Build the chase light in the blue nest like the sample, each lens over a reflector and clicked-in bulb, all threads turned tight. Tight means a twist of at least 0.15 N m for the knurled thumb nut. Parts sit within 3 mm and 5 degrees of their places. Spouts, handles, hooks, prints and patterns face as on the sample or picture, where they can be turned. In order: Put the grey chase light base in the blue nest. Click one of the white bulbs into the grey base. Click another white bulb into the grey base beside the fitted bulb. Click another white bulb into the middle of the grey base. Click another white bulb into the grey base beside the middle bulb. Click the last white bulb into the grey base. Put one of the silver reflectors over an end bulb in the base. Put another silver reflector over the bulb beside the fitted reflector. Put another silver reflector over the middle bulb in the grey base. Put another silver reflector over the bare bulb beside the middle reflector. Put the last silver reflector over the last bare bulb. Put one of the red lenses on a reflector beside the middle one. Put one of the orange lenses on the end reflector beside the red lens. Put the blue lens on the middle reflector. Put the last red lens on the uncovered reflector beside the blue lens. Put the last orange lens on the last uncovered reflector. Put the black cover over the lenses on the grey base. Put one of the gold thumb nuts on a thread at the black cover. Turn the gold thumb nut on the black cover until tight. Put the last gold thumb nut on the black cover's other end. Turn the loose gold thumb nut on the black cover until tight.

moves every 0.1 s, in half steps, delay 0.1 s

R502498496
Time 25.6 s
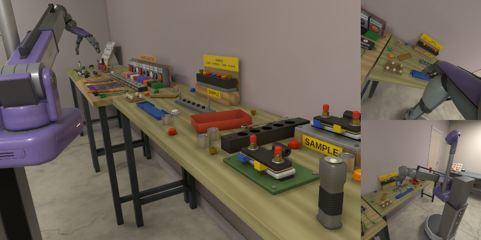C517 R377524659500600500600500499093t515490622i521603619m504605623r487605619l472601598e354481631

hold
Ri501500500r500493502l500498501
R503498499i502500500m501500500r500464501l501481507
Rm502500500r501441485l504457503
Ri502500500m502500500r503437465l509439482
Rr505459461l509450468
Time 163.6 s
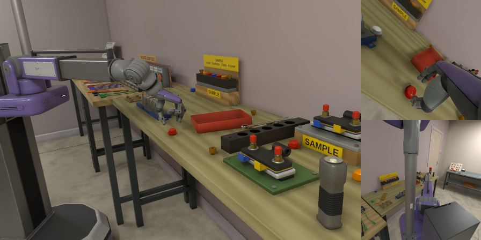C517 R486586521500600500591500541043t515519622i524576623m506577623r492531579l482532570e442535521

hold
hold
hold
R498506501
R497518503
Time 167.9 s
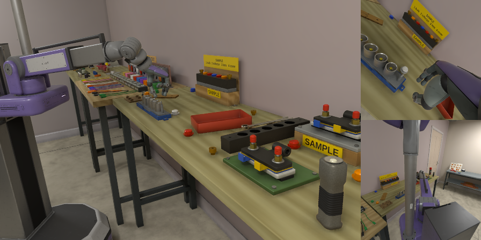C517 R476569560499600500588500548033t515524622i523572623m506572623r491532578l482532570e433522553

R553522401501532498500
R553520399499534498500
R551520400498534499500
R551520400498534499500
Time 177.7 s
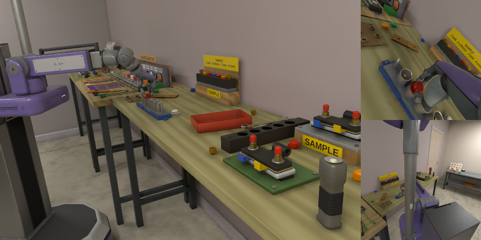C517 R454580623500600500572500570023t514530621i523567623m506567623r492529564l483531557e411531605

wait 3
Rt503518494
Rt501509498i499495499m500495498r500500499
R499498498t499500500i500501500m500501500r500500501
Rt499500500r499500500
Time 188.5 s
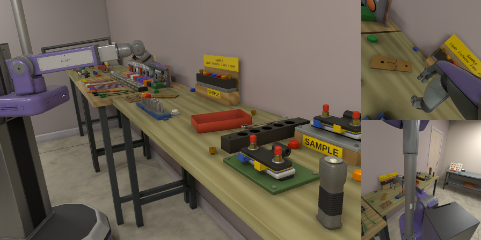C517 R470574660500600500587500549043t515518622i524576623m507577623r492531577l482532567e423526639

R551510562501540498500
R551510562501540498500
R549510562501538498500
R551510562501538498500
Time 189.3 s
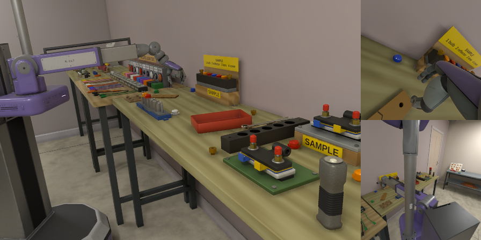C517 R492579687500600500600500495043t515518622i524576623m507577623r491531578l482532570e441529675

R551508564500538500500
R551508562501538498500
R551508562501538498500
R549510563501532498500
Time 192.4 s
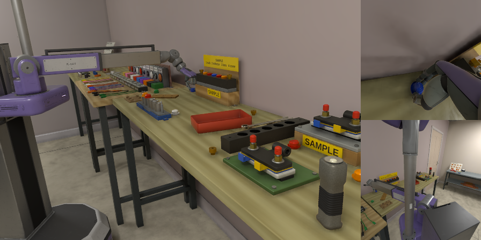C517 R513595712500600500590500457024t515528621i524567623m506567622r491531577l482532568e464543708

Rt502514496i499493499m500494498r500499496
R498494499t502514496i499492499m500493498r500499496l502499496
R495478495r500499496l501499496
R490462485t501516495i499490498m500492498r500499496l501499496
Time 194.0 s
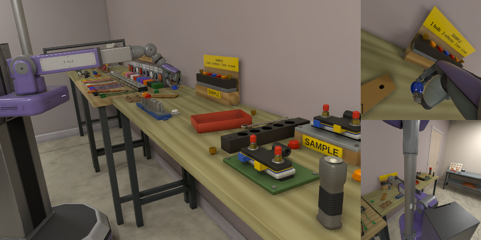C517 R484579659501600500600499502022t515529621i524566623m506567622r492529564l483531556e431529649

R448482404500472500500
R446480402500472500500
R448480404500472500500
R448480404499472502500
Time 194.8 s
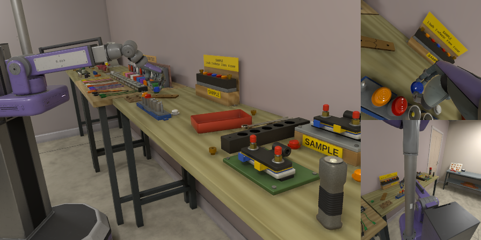C517 R463572620501600500592499539022t515529621i524566623m506567622r492529564l483531556e413524609

R470516444
R483524470
R493518490
R497506497
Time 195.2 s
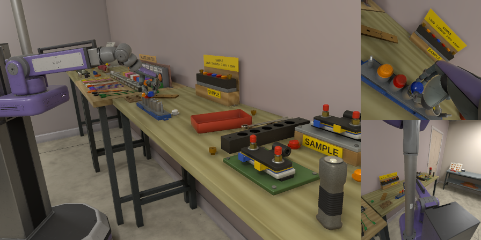C517 R458576612500600500591500541022t515529621i524566623m506567622r492529564l483531556e410527602

hold
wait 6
R498500499
hold
Rt503521493m500489496
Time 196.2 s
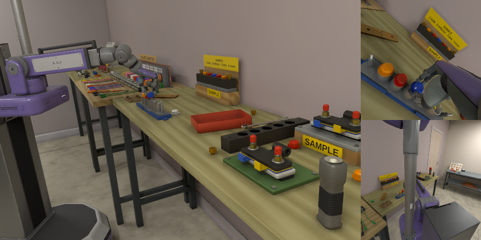C517 R458576612500600500591500541022t515529621i524566623m506567622r492529564l483531556e410528602

hold
hold
R500502500
R500506500
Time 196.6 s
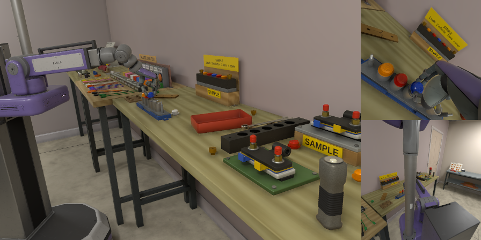C517 R458577612500600500591500541022t515529622i524566623m507566622r492529564l483531556e410528602

R500508500
R499510498
R499510498
R498508499
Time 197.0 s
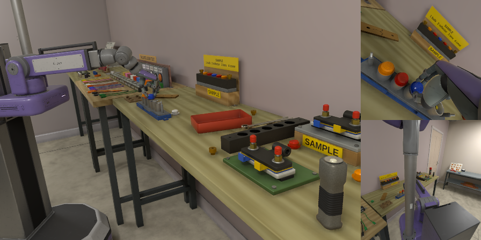C517 R459579612500600500591500541022t516529622i524566623m507566622r492529564l483531556e410530602

R498508499
R498508499
hold
hold
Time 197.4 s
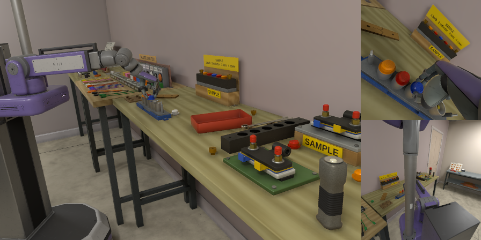C517 R459580613500600500591500541022t516529622i524566623m507566622r492529564l483531556e410531602

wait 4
Rt501520493
Rt501510497i499494499m500495498r500500499
Rt501500500i500501500m500501500r500499500l501500500
Rt500499500r499500500l500500499
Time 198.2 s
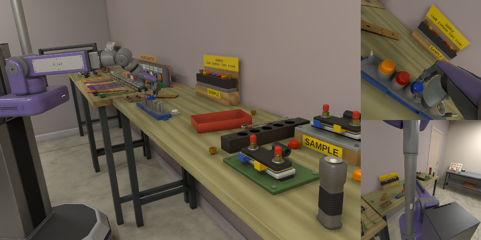C517 R459580613500600500591500541023t516528622i524566623m507566622r492529564l483531556e410531602

Ri500501500m500501500r500500499l499500500
R500498500t500499500i500501500m500501500r500501500l500500501
Rt500499500i500502500m500502500l500500501
Rt500497500i500504500m500504500
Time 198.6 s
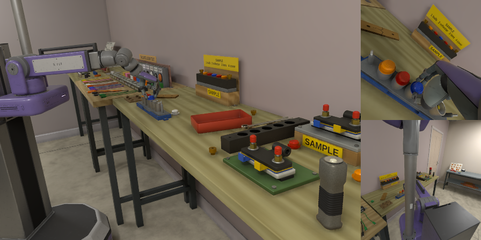C517 R459580613500600500591500541027t516526622i525568623m507568622r492529564l483531556e410531602

Ri500503500m500503500
R499492498r500500503l500499504
R499472498t499499500l500500508
R498454499i499500500r499501510l500500506
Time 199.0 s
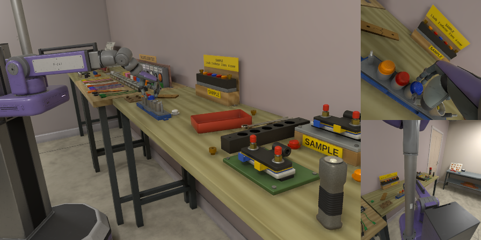C517 R459578613500600500591500541033t516524622i525571623m507571622r492529567l482530559e410529602

R498450499l500501509
R498460499r499501507l500501505
R499478498r500501505l500502507
Rl500501502
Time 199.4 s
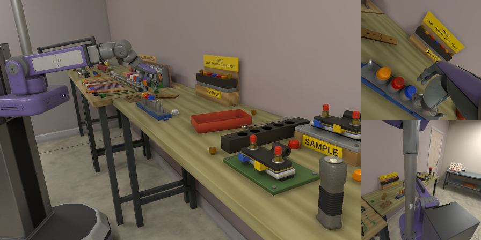C517 R459570613500600500591500541033t515524622i524571623m507571622r491531576l482531567e410523602

Rl500501502
Rl500500502
hold
Rm500500501 B502497500
B506491500
B511485500
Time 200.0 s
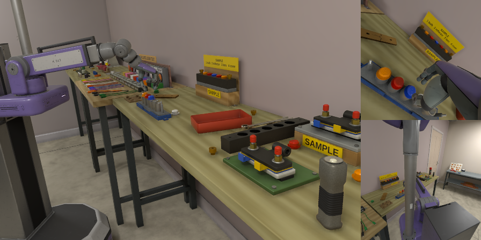C517 R459570612500600500591500541033t515524622i524571623m507572623r492531578l482532570e411523600

B514480500
B518475500
B521470500
B525465500
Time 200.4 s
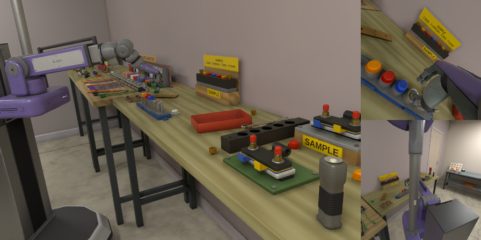C517 R464570602500600500591500541033t515524622i524571623m507571623r492531578l482532570e417523589

B528460500
B531456499
B533453499
R498498499 B536449500
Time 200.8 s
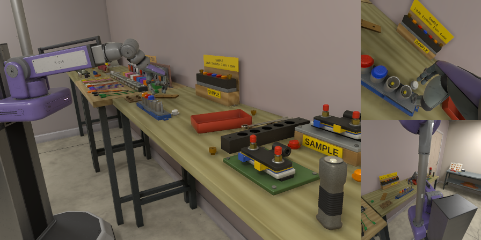C517 R473570583500600500591500541033t515524622i524571623m507571623r492531578l482532570e426523569

B538446500
B540444500
B542441500
B543440500
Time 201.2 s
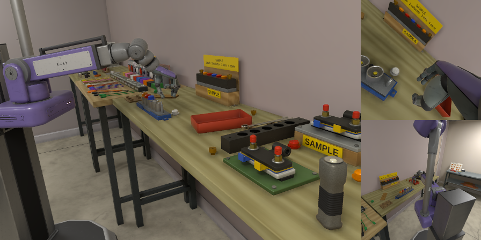C517 R486570558500600500591500541033t515524622i524571623m507571623r492531578l482532570e439523544

B543439499
B544438499
B544438499
B543439500
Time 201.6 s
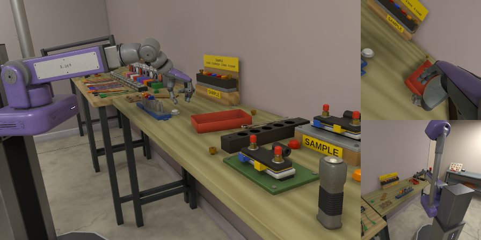C517 R500570529500600500591500540033t515524622i524571623m507571623r492531578l482532570e454523515

B542440500
B541441500
B540444499
B538446500
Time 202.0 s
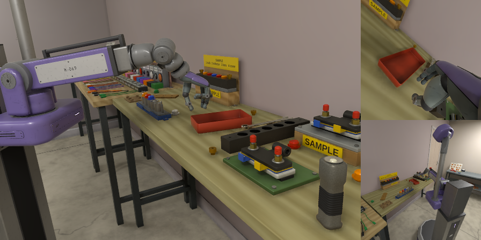C517 R514570501500600500591500540033t515524622i524571623m507571623r492531578l482532570e467523488

B536449500
B533453500
B531457499
B528460500
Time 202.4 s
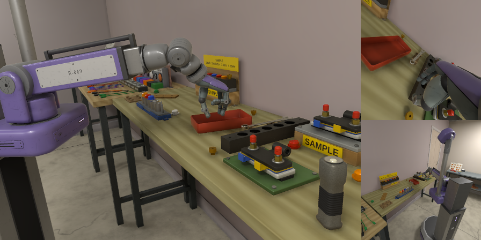C517 R525570478500600500591500540033t515524622i524571623m507571623r492531578l482532570e478523466

B525465500
B522469500
B518475500
B513481500
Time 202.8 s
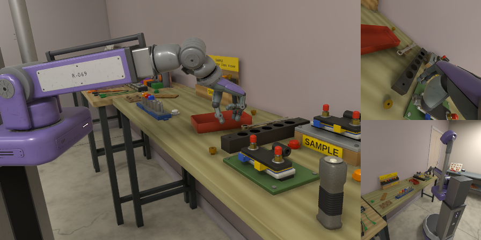C517 R533570462500600500592500540033t515524622i524571623m507571623r492531578l482532570e485523451

B510486500
B506491500
hold
hold
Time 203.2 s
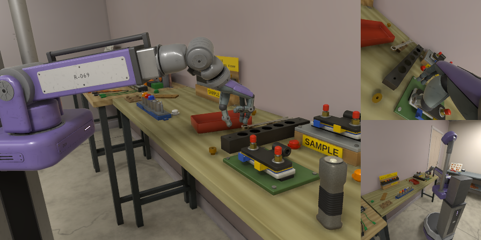C517 R536570457500600500592500540033t515524622i524571623m507571623r492531578l482532570e488523447

hold
hold
hold
R506500500500508500500t500499500i500502500m500501500
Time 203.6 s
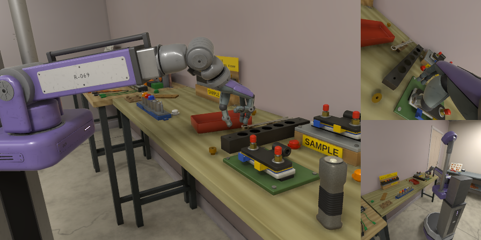C517 R536570457500600500592500540033t515524622i524571623m507571623r492531578l482532570e488523447

R514502504500516500500t500495500i500505500m500505500
R523506506500524500500i500505500
R531508508501532498500
R535510508501536498500
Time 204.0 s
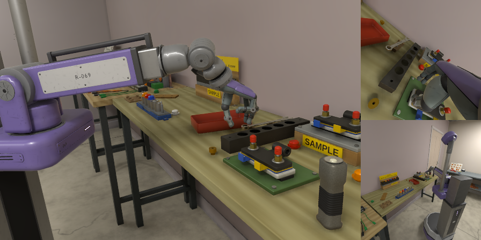C517 R540571458500600500596500528041t515520622i524576623m507576623r492531578l482532570e490524451

R537510510500538500500
R537508508498538499500
R537508508498538499500
R535508510501538498500
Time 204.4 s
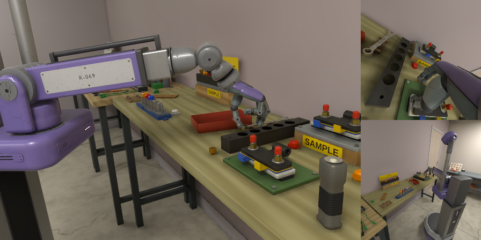C517 R548574460500600500600500501043t515519622i524576623m507576623r492531578l482532570e496525459

R535510510501538498500
R535510510500538500500
R537510508500538500500
R537508508500538500500
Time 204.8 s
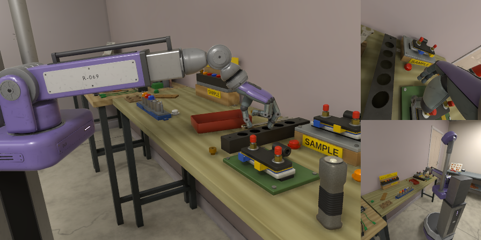C517 R556576462500600500596500474043t515519622i524576623m507576623r492531578l482532570e504527467

R537508510498538499500
R535508508498538499500
R535508508501538498500
R535510508501538498500
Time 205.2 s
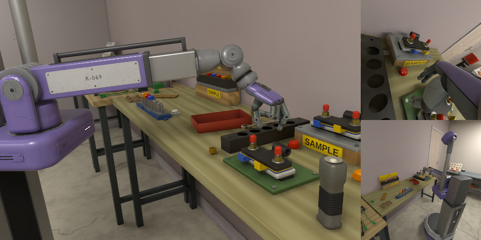C517 R564578464500600500586500448043t515519622i524576623m507576623r492531578l482532570e514529475

R537510510500538500500
R535510510500538500500
R537510508500538500500
R539512509500532500500
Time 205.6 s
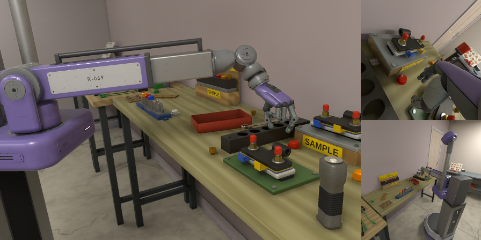C517 R571581466500600500568500427043t515519622i524576623m507576623r492531578l482532570e526531482

R543514510500524500500
R539518511500514500500
R531518507
R516510502
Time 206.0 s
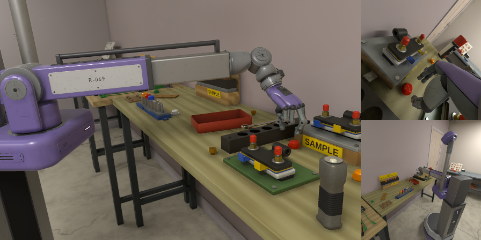C517 R580585469500600500556500417043t515519622i524576623m507576623r492531578l482532570e537534486

hold
hold
hold
hold
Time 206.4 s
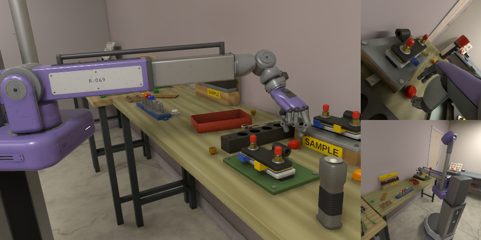C517 R582586469500600500556500417043t515519622i524576623m507576623r492531578l482532570e538535486

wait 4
R497506497
R497516497
R496524499
R498526499
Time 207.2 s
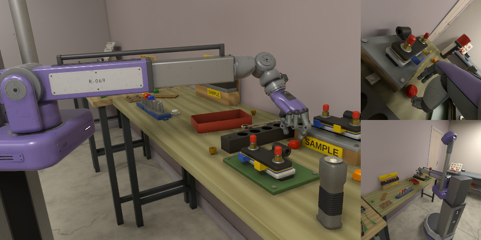C517 R582589469500600500556500417043t515519622i524576623m507576623r492531578l482532570e538538486

R498526499
R499520498t500503500i500498500m500497500
R499514498t500506500i500494500m500494500
R497508497t500510500i500491500m500491500
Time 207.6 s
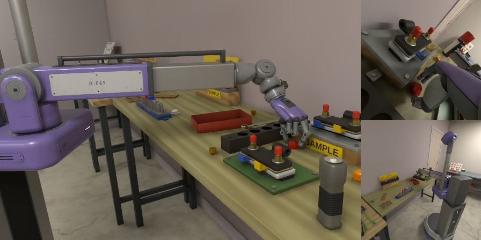C517 R582594469500600500556500417038t515521622i524574623m507574623r492531578l482532570e538542486

R496504499t500511500i500489500m500492500
Rt500504500i500494500m500494500
Rt500499500m500498500
Rt501508497i499494499m499495498r500500498l501500499
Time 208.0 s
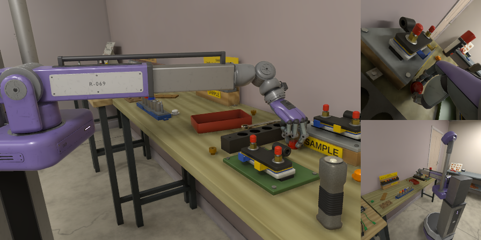C517 R581594469500600500556500417026t515526623i524567623m507567624r492531578l482532570e538542486

Rt502518494i499491498m499492497r500499496l501499497
R499498498t503524491i498489497m499489495l502499496
R499494498t503522492r500499496l502499496
R499476498t503523492i498487497m500488496r500499496l502500496
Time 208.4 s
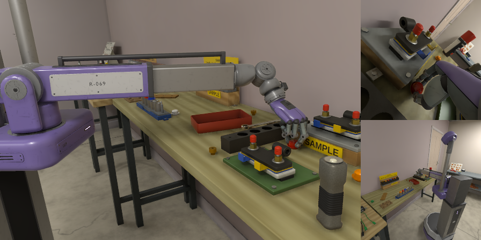C517 R582594469500600500556500417023t515529621i523566623m506566623r492530575l483531566e538542486

R495454503t503522492m500487495r500499496l501499496
R482436522500496500500r500499496l501499496
R464432546500492500500r500499496l501499496
R446448568500482500500r500499496
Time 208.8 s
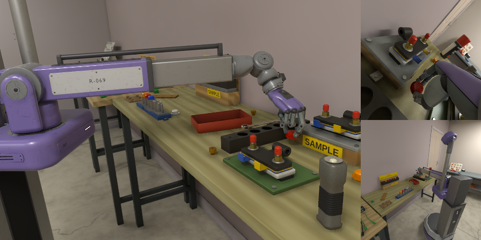C517 R578583474500600500558500419023t515529622i524566623m507566623r492529571l484530561e534533490

R435474584500474500500r500499496l500500498
R431488591500470500500r500499496
R431492591500470500500
R429494591502472501500r500500497l500501499
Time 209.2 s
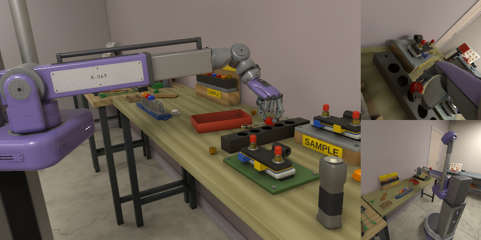C517 R565580492500600499573499432023t515528622i524566623m507566623r492528567l483530559e518530502

R428494590502472501500
R430494589502474501500
R428494590502474501500r499500497l500501499
R426494590502474501500
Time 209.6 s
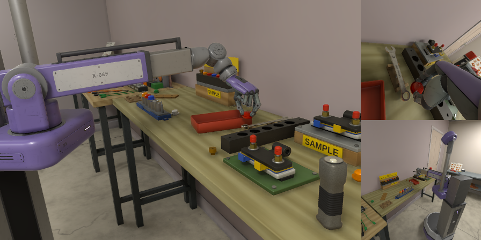C517 R550579511500600500585499447023t515528622i524566623m507566623r492528566l483531557e501529513

R427494586500474500500
R427494586500474500500
R425494585502472501500
R423494583501474502500
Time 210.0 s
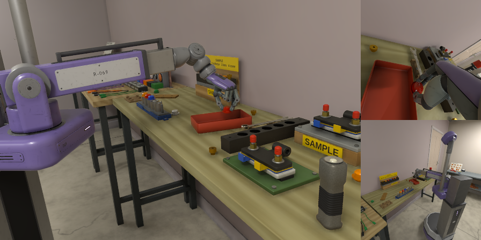C517 R535578530501600499593499464023t515528622i524566623m507566623r492528564l483531556e485529523

R423494585501474502500
R423494583502474501500
R421494584502474501500
R421494582502474501500
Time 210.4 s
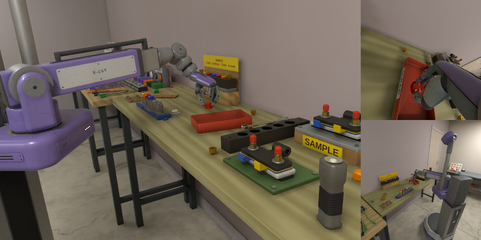C517 R519577548501600500598499483023t514528622i524566623m507566623r492528564l483531556e471528533

R421494582502474501500
R420494582501474502500
R420494580501474502500
R418494579502474501500
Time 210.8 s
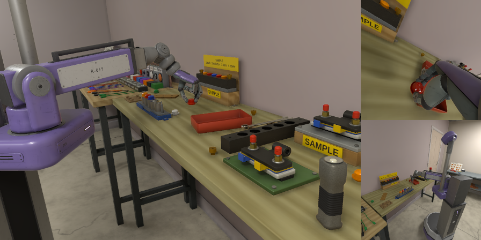C517 R502576565500600500600500501023t514528622i524566623m507566623r492528564l483531556e457527542

R418494581502474501500
R416494581500474500500
R416494579499472502500
R417494577501470502500
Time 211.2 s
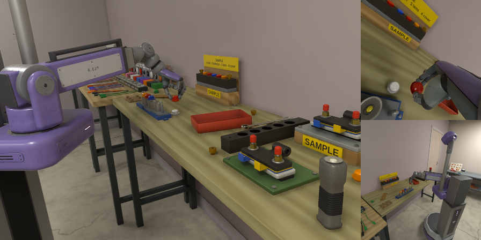C517 R485575582501600499598499520023t514528622i524566623m507566623r492528564l483531556e444527552

R417496575501470502500
R420498571502474501500
R426500567502476501500
R445504549
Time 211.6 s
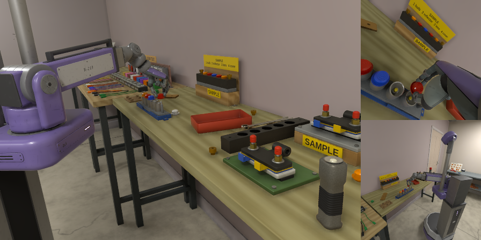C517 R466575598501600500592499540023t514528622i524566623m507566623r492528564l483531556e432526560

R465508530501494502500t505522492r500501498
R484506514
hold
hold
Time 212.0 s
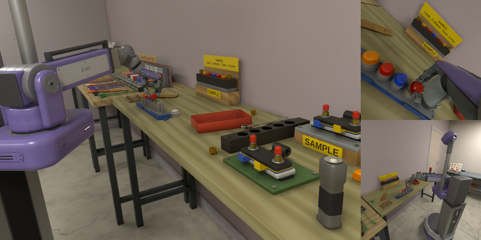C517 R463576601500600500591500541023t516528622i524566623m507566623r492529564l483531556e429527563

hold
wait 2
Rt502522492
hold
hold
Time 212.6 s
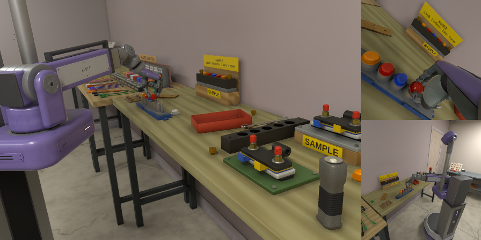C517 R463576601500600500591500541023t516528622i524566623m507566623r492529564l483531556e429527563

hold
hold
R502500499
hold
hold
